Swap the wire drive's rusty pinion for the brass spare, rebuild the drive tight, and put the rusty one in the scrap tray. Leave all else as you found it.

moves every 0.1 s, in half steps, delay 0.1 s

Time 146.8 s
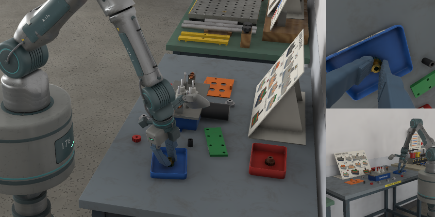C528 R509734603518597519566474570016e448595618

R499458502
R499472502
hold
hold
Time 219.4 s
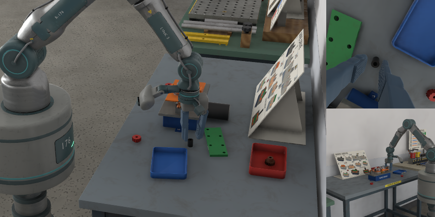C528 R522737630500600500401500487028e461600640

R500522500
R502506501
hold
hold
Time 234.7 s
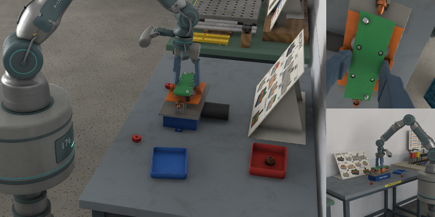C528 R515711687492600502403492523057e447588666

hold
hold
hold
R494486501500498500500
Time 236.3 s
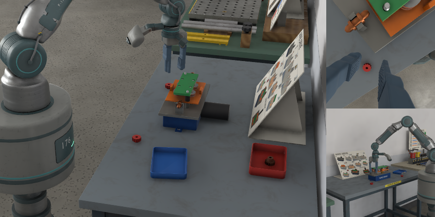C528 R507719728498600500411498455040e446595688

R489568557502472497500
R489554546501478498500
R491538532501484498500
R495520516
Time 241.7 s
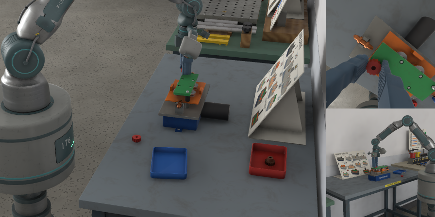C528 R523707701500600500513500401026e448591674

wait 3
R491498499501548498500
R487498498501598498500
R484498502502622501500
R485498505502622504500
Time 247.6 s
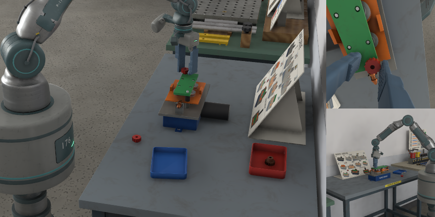C528 R519708707501600500416500553040e446590676

R493496481499376502500
R496496481500378500500
R500496481500378500500
R504498483500376500500
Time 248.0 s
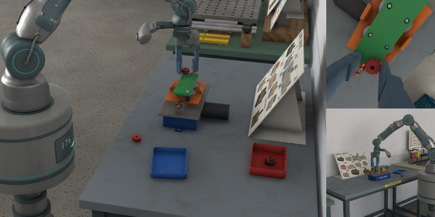C528 R519707703500600501405501468040e445589674

R508498484498376499500
R510498485498378499500
R511496490498378499500
R513496499498378499500
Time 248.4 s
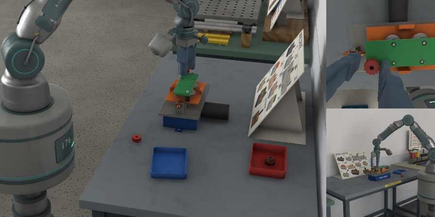C528 R521707700500600501465501406040e447590673

R511498505498396499460
R505498503500440500500
R500498500
hold
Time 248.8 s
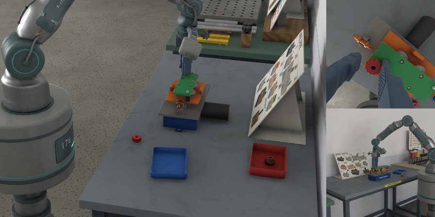C528 R523707701500600500513500401027e448591673

hold
hold
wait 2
R491498499501548498500
R486498500501598498500
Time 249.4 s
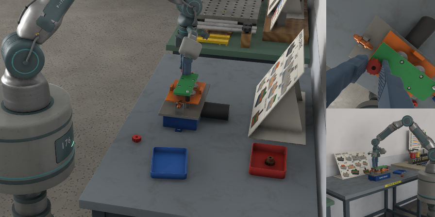C528 R523707701500600500501500400026e448591674

R484498502501622498500
R487498506502622501500
R487498508502624501500
R491498511502624501500
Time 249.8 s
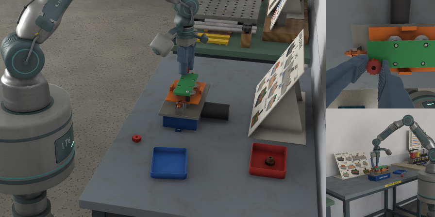C528 R520708702501600499423500436026e446590674

R494498513503624499500
R497498512503622499500
R501498513503622499500
R504498512504622498500
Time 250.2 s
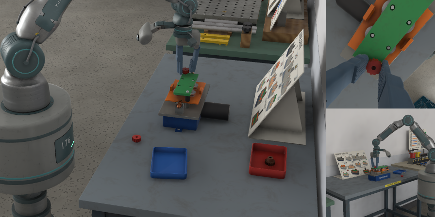C528 R519708705500600499402500519026e446590675

R507496512504624498500
R509496508502624497500
R512498508502622497500
R514498504502622497500
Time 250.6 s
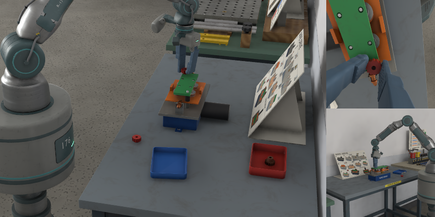C528 R520708707499600500444500583026e448591676

R514498500499624497500
R514498497499624497500
R513498494499622497500
R513498492499622497500
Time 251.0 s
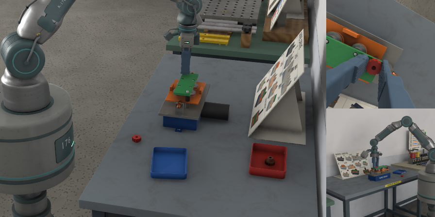C528 R524708708499600501539500592026e449593676

R510498488497622498500
R507498485497624498500
R505498484498624499500
R502498482497622501500
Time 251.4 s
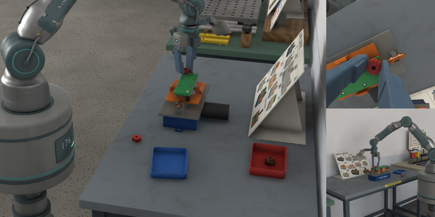C528 R525708706500600501593500538026e450593675

R499498483497622501500
R495498482497622501500
R491498485497624501500
R490498486499616502514
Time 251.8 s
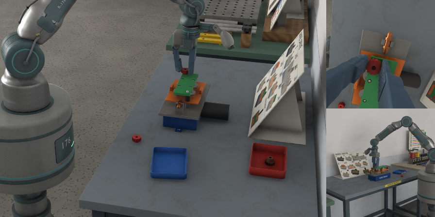C528 R525708703501600501582500443026e449592674

R492496490499574502500
hold
hold
R497498501
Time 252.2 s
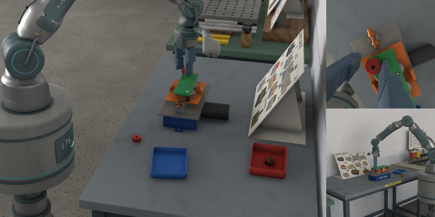C528 R525708701500600500559500419040e449592674

hold
R496498499500500500500
hold
hold
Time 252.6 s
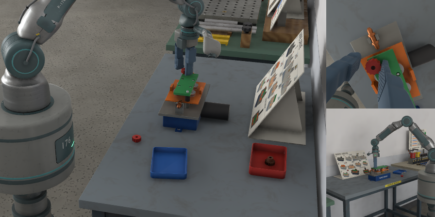C528 R524708702500600500559500419040e449592674

R506496502500450500500
R511496505500402500500
R511498509500378500500
R504498512500376500500
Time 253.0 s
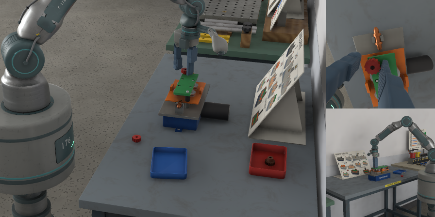C528 R526708703500600500588500453040e451593675

R499496516501376498500
R496496517501376498500
R493496515503378499500
R490498512502378501500
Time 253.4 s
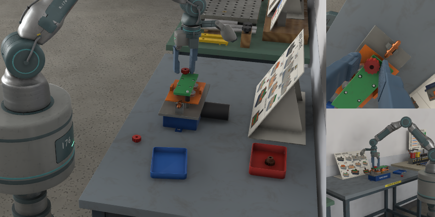C528 R526708706500600500592500539040e451594676

R485496512500378500500
R482496510500376500500
R481496504502376501500
R479498499502378501500
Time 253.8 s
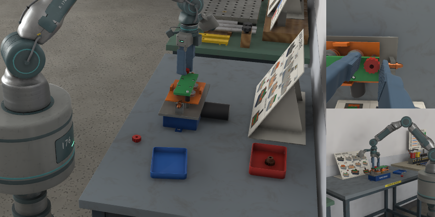C528 R524708709500600500527500596040e449593677

R481498497502378501500
R480498494500378500500
R483496489500376500500
R484496485499376502500
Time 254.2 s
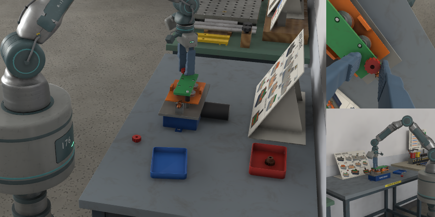C528 R520708708501600500434500575040e446590676

R488498482499378502500
R492498483499378502500
R495496482500378500500
R498496482500376500500
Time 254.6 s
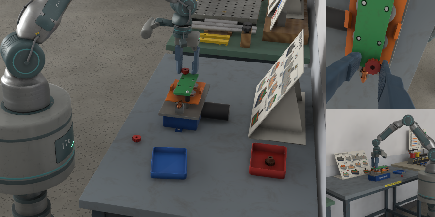C528 R519708704500600501400500496040e446589675

R502496482500376500500
R506498483498378499500
R510498485498378499500
R512498489498378499500
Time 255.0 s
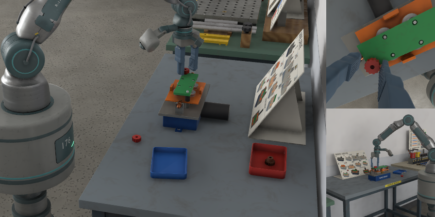C528 R520708701500600501431501427040e446589673

R514498497498376499500
R513498502498384499460
R508496503500426500500
R500496500500472500500
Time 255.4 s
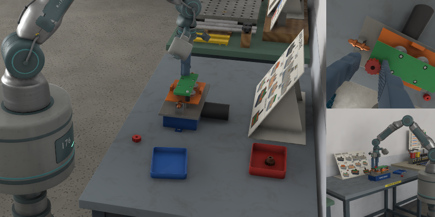C528 R523708701500600500512500401040e448591674

hold
hold
hold
hold
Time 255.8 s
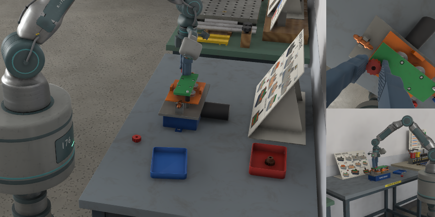C528 R523708701500600500513500401026e448591674

hold
R491496499501550498500
R486498500501600498500
R484498502500622500500
R485498505502622501500
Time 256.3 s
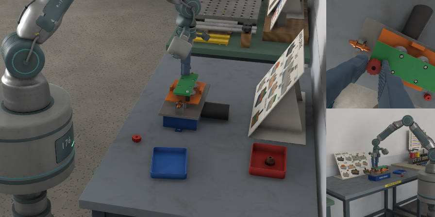C528 R522708701501600500468500405026e447590674

R487498508502622501500
R491498511502622501500
R492498512503624499500
R496498514503624499500
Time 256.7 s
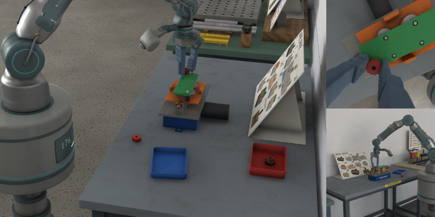C528 R519708703500600499403500475026e446590675

R500496514503622499500
R503496514503622499500
R507496512504624498500
R510496511502624497500
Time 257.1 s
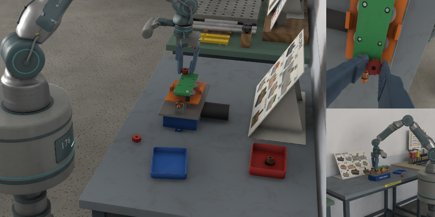C528 R519708706499600499414500550026e447591676

R512496508502622497500
R514496504502622497500
R514496500499622497500
R516496498499624497500
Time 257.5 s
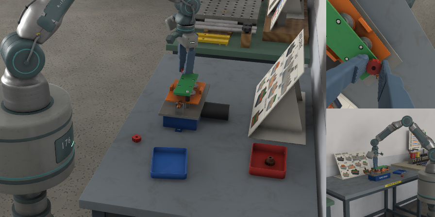C528 R522708708499600500484500599026e449592677

R514496493499624497500
R514496490498622496500
R510496488498622496500
R510498485497622498500
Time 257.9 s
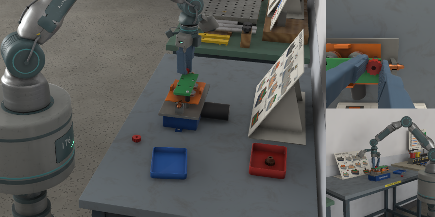C528 R524708707499600501567500574026e450593676

R505498484498624499500
R502498482498624499500
R499498483497622501500
R495498482497622501500
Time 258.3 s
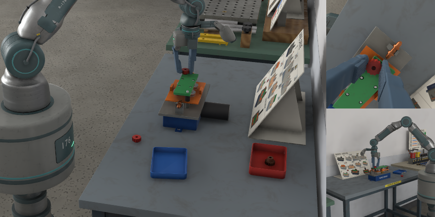C528 R526708705500600501600500495026e450593675

R492498483497624501500
R490496486499616502514
R492496490499574502500
hold
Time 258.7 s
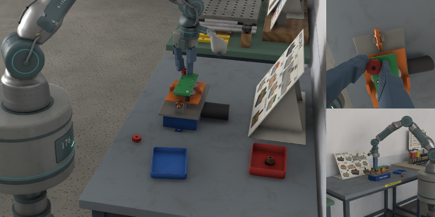C528 R525708702501600501563500422029e449592674

hold
hold
hold
R497498498500500500500
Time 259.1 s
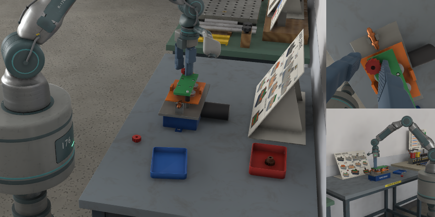C528 R525708702500600500559500420040e449592674

hold
hold
R503496502500450500500
R511496505500402500500
R511498509500378500500
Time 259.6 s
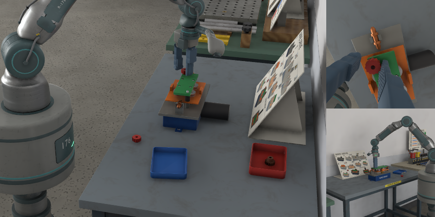C528 R526708702500600500582500443040e450593674

R506498513501376498500
R499496516501376498500
R495496516501376498500
R492498516500376500500
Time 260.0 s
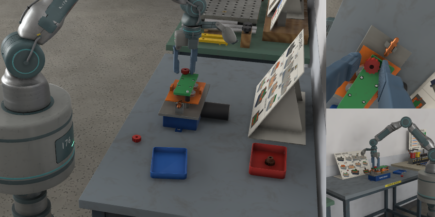C528 R527708706500600500596500529040e451594676

R489496514502378501500
R485496512502378501500
R483496508502378501500
R481498504500376500500
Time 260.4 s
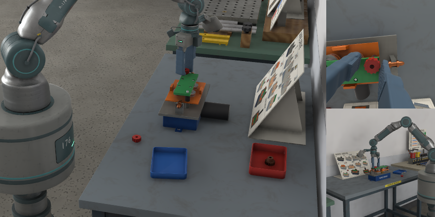C528 R524708708500600500538500592040e450593677

R481498500500376500500
R479496496502378501500
R481496492502378501500
R483496489500378500500
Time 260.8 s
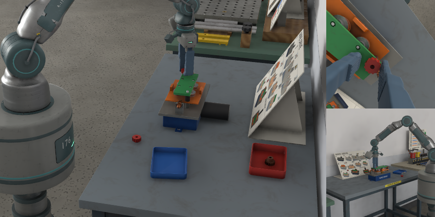C528 R521708708501600500452500588040e447591677

R484498487499378502500
R486498484499378502500
R490498482499376502500
R494496480500376500500
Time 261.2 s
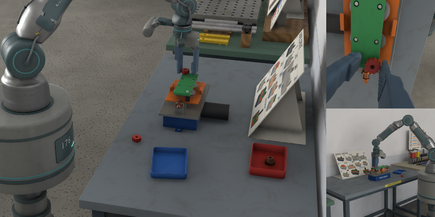C528 R518708705500600500402500518040e446590675

R500496481500378500500
R505496482500378500500
R506498483497376501500
R510498485498376499500
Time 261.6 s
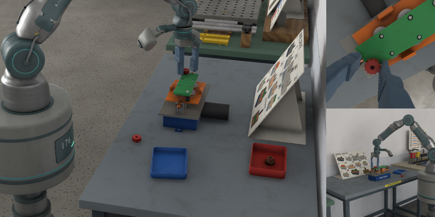C528 R520708702500600501424500435040e446589673

R511498490498378499500
R512496496500378500500
R512496503500386500460
R508498503498426499500
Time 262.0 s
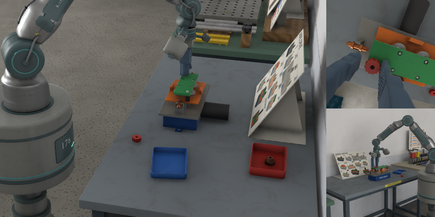C528 R523708701499600501500501400040e448591673

hold
R498498499501496498500
R497496498
hold
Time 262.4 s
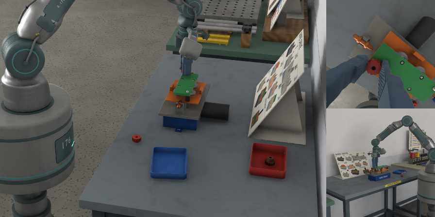C528 R523708701500600500513500401026e449591674

R497496498
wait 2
R491496499501550498500
R486496500501600498500
R484496502503622499500
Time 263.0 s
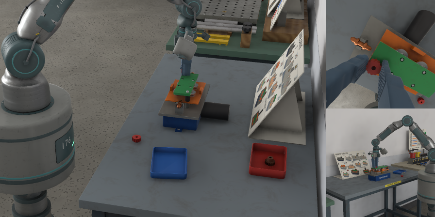C528 R522708701501600499479499402026e447590674

R485496505502622501500
R487496508503622499500
R491496511503624499500
R494496513503624499500
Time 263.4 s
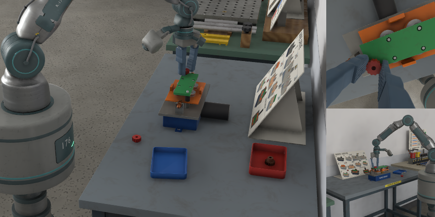C528 R520708703500600499411499454026e447590675

R496496514503622499500
R500496514502622497500
R503496514502622497500
R507496512502624497500
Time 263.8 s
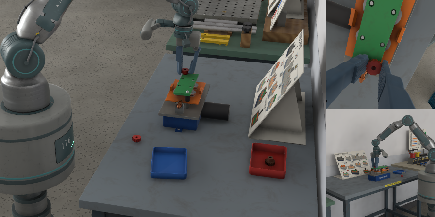C528 R519708706499600499408499540026e447591676

R510496511502624497500
R512496508501622496500
R514496504499622497500
R514496500499622497500
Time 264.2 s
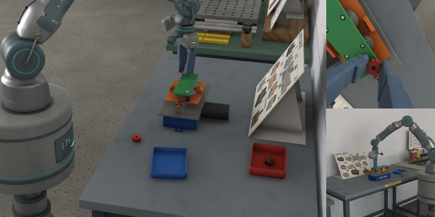C528 R522708708499600500485499599026e448592677

R516496498499624497500
R514496493498624496500
R514496490498622496500
R510496488497622498500
